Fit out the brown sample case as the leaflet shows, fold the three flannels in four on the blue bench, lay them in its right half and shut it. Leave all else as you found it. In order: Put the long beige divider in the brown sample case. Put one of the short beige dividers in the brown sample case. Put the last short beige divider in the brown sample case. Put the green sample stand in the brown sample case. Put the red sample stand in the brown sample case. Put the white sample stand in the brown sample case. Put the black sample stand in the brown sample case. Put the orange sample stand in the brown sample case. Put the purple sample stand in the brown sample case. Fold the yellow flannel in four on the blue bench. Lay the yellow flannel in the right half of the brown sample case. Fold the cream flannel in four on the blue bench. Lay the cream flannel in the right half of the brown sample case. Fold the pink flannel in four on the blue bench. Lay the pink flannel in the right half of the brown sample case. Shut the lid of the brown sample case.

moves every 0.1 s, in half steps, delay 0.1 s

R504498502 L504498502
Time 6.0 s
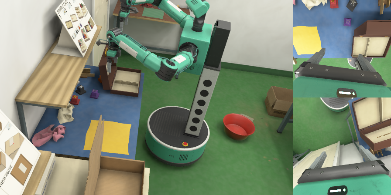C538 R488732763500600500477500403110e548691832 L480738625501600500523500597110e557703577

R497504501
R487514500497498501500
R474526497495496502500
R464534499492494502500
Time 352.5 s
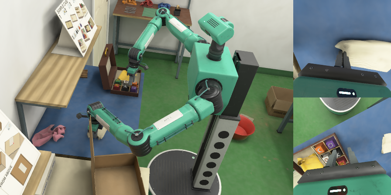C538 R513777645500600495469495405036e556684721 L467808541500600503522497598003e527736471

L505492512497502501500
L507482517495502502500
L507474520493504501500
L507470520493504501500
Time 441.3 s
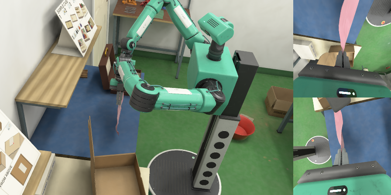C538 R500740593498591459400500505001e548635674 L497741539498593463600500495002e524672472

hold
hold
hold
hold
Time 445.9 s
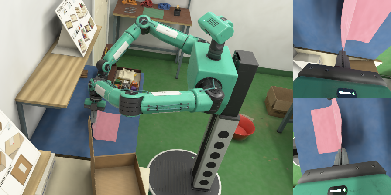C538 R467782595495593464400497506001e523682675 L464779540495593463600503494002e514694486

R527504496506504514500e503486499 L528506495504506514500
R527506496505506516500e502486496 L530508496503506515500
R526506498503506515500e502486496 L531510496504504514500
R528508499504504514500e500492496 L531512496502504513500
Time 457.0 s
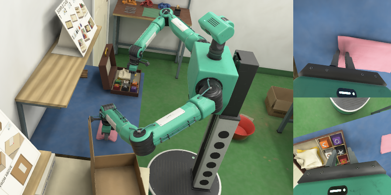C538 R514777652500600495486495401036e562686726 L484808541500600503505497600016e529725462

L503504504500500500496
L503504506
L504504505500500500497
L503504504
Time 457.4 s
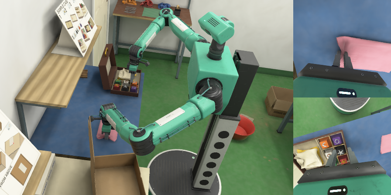C538 R514777652500600495486495401036e562686726 L484808542500600503505497600008e528725463

L504504502500500500497
hold
hold
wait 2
L502496505498500499506
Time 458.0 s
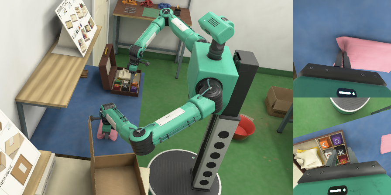C538 R514777652500600495486495401036e562686726 L484808542499600503505497600004e528726463

L503490511
L505482516496500500500
L506476519493500501500
L504470522491500500500
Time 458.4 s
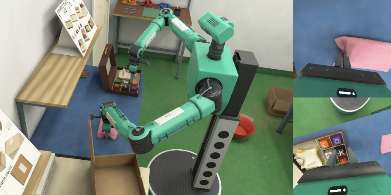C538 R514777652500600495486495401036e563686726 L484806544500600501505499600004e527725465

L503468524491500500500
L503466524490500501500
L503466524490500501500
L502468526490500501500
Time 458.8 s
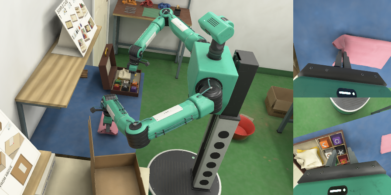C538 R514777652500600495486495401036e563686726 L484799550499600494505506600004e522721472

L504470527489500499500
L504470527488500501500
L504472527488500501500
L504474530488500501500e478480545
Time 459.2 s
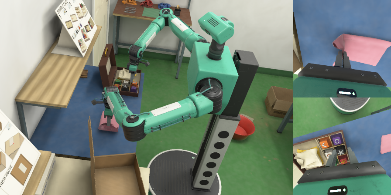C538 R514777652500600495486495401036e563686726 L484794555500599487505513599004e518719478

L504474531488500501500
L504478534487500502500
L504484530487500502500
L504490518
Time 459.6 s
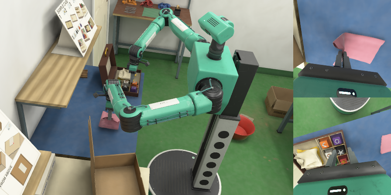C538 R514777652500600495486495401036e563686726 L485789562499598478505522597004e514716488

hold
L501498498500500500500
hold
hold
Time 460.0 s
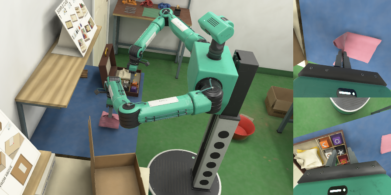C538 R514777652500600495486495401036e563686726 L485788565499597475505525597004e513715491

hold
L502498513494500499500
L502500526488500501500
L503504533486500501500
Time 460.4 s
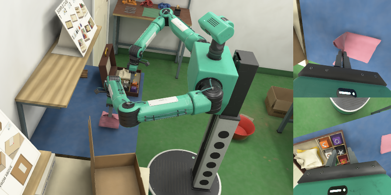C538 R514777652500600495486495401036e563686726 L485788568499596470505530595004e511715497

L504512534486500501500
L505516532487500502500
L504518531487500502500
L504518530488500501500
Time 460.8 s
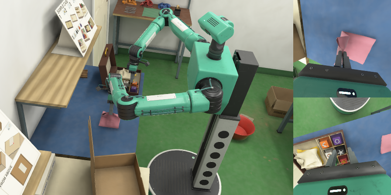C538 R514777652500600495486495401036e563686726 L485790574498592462505538592004e510717506

L504522530488500501500
L504524527490500501500
L504524527490500501500
L503526524490500501500
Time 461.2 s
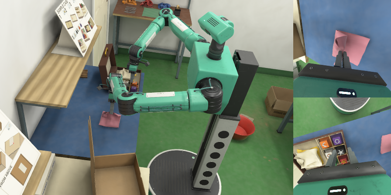C538 R514777652500600495486495401036e563686726 L486796582498588453504547588004e510721521

L503526524490500501500e506512556
L504526522491500500500
L503524520493500501500
L504520514495500502500
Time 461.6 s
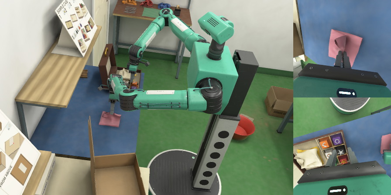C538 R514777652500600495486495401036e563686726 L486802587498585447504553585004e512724531

L502514508
L503506504497502501500
hold
L503498499500500500500
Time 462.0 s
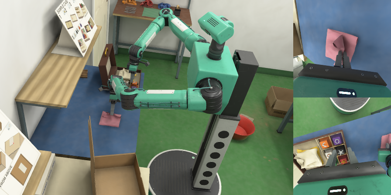C538 R514777652500600495486495401036e562686726 L486804588497584445505555584004e513725534

hold
L501498498500500500518
L502496501
L503494504
L503494504
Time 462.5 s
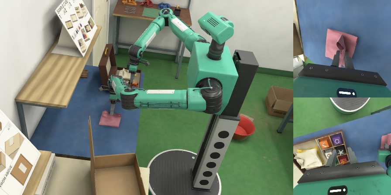C538 R514777652500600495486495401036e562686726 L486804589497584445505555584022e513725535

L503496504
hold
hold
L501498498
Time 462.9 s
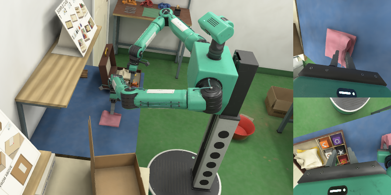C538 R514777652500600495486495401036e563686726 L486804590497584445505555584022e513725536

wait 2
L501498498504500500500
L503500499509500500500
L502500501512500499500
L503502504516500500500
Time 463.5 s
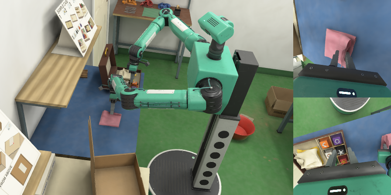C538 R514777652500600495486495401036e562686726 L486804590497585448505552585022e512725534

L502502505519500499500
L503502506519500499500
L503502506519500499500
L503502506521500500500
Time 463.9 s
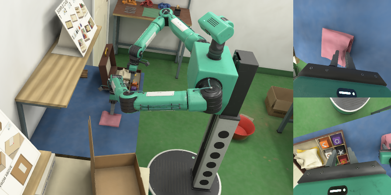C538 R514777652500600495486495401036e562686726 L486805591498591459505541591022e512726528

L502502508521500500500
L501500510521500500500e500502475
L501500510519500499500
L502500513519500499500
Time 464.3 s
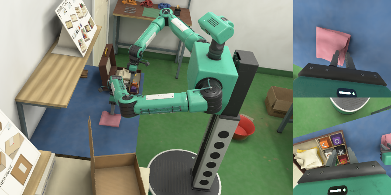C538 R514777652500600495486495401036e563686726 L486805593498596473505527596022e512727522

L503502515522500498500
L503502520522500498500
L503498529519500499500
L504490534513500500500
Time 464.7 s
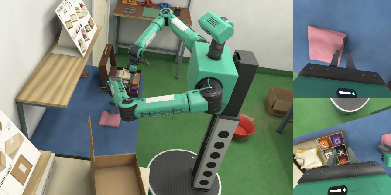C538 R514777652500600495486495401036e562686726 L487806598500599489505511599022e513730517

L503470524511500501500
L502454508509500500500
L500450491507500499500e493476478
L500456484507500499500e494476474
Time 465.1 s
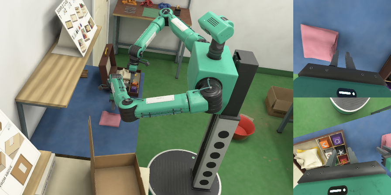C538 R514777652500600494486494401036e562686726 L487801602499600496505504600022e512729516

L497466480
L498474483503500499500
L499486488503500499500
L500494496
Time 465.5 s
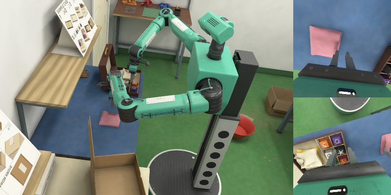C538 R514777652500600495486495401036e563686726 L486793599500600500505500600022e511724510

hold
hold
R498498487502498501496 L505494487
R494498474 L508488473
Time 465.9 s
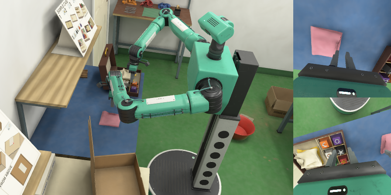C538 R514777652500600495486495401036e562686726 L486793599500600500505500600022e511724509

R487496461 L510484456501500503500
R482496454502498501500 L511480445
R480498448 L515476438499500502500
R480498444503498499500 L517476434499500502500
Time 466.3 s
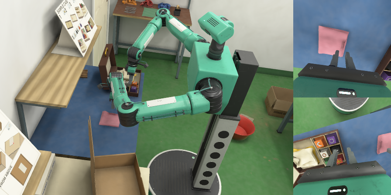C538 R511777645499600496487496401032e555686721 L488790591499600501505499600022e512723501

R479498441e444492447 L520478433499500502500e513480434
R479500441502498501500 L521478432499500502500
R479502441502498501500 L522478434499500502500
R481506442 L522480434501500503500
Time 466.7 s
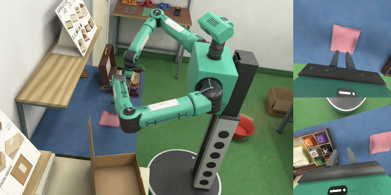C538 R506777632500600498489498401032e542684708 L492785575497600500505500600022e516718483

R481506442502498501500 L523482435500500504500
R481508442 L523482435
R481508442 L525482436499500502500
R483510443500498500500e462506443 L525484436
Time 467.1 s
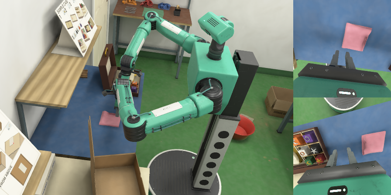C538 R501779619500600499490499401032e533686697 L497781561494600500505500600022e522716469

R483510443 L527486437499500502500
R483510443502498501500 L530486436e537484440
R482512445 L530486436501500503500e540482442
R482512445502498501500 L531486437
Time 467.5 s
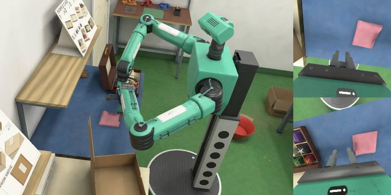C538 R497781607500600500491500400032e526688685 L502778547493600500505500600022e531713456

R485512444 L531486437499500502500
R486510442502500501500 L532486440499500502500
R485512440502500501500 L531488442499500502500
R486514438502498501500 L530490448499500502500
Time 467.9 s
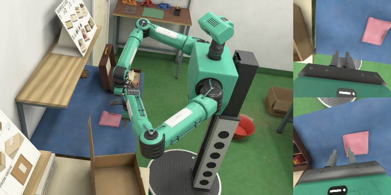C538 R493784595500600501492501400032e521691672 L509775534491600501505500600022e542711444

R485514440503498499500 L525492459499500502500
R484516441 L520494472
R484518446502500501500 L510496485
R485520451504498502500
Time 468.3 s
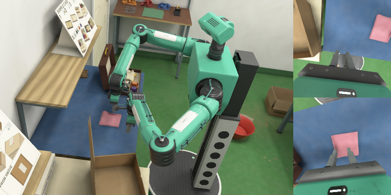C538 R490788581501600503493503400032e517696658 L514774526490599500505500600022e549710438

R490522456
R490526463502500501500e494520447
R491534470
R493540478
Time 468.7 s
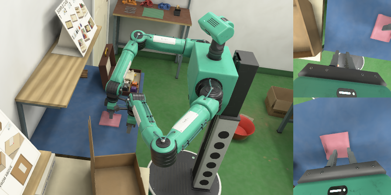C538 R486794572500600506493506400032e516700647 L513774525490599500505500600022e549710438

R496536486
R498528492
R500514496
hold
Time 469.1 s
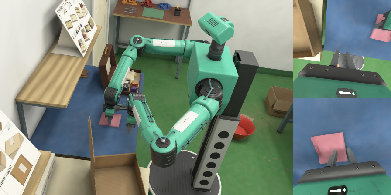C538 R486801569501600506493506400032e516705644 L513774525490599500505500600022e549710438

R501498503
hold
hold
R504498502
L503498504
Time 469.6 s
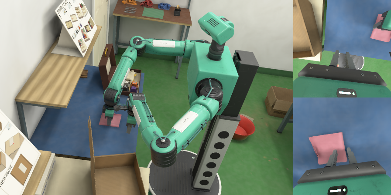C538 R485801569500600505493505400032e516705643 L513774525490599500505500600022e549710438

hold
hold
hold
R500504504500500500504
R500514509
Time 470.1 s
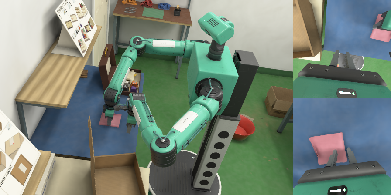C538 R485802569500600506493506400037e516706644 L514774526490599500505500600022e548710438

R501522512
R502520508
R503518504
R502516501
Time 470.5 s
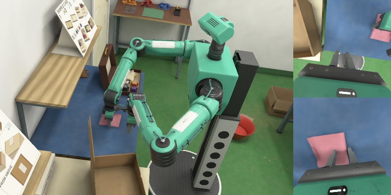C538 R485806570500600506493506400036e516708644 L513774526490599500505500600022e548710438

R502514501
R502512501
R502510501
R502508501
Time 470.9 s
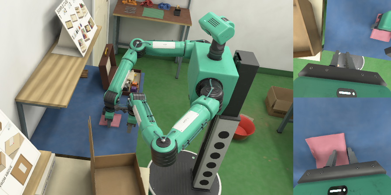C538 R485807570500600505493505400036e516709644 L514774526490599500505500600022e548710438

R502506501
R502504501
hold
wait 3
R501502503502500501496
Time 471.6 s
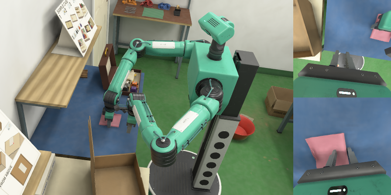C538 R485807570501600505493505400036e516709644 L514774526490599500505500600022e548710438

R502502505
R502502508499500502496
R501504510
R501504510500500500496
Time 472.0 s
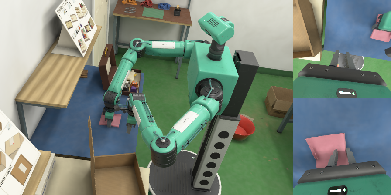C538 R485807571500600505493505400028e516709644 L514774525490599500505500600022e548710438

R501502510
R502504508500500500496
R502504508
R502504508500500500496
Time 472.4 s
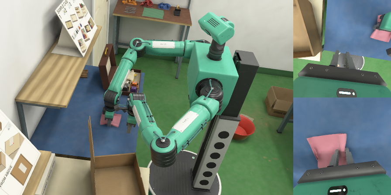C538 R485807572500600505493505400021e516709645 L514774526490599500505500600022e548710438

R503504511
R504504509500500500496
R503504511
R502504508500500500496
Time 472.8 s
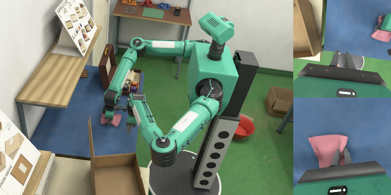C538 R485807573500600505493505400013e516709646 L514774526490599500505500600022e548710438

R501504510
R502504508502500501497
hold
hold
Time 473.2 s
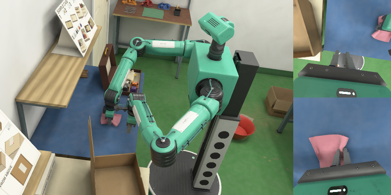C538 R485807573500600505493505400009e516708647 L514774526490599500505500600022e548710438

hold
R503490506
R503478511
R503462515499500497500
R505450516 L504498502
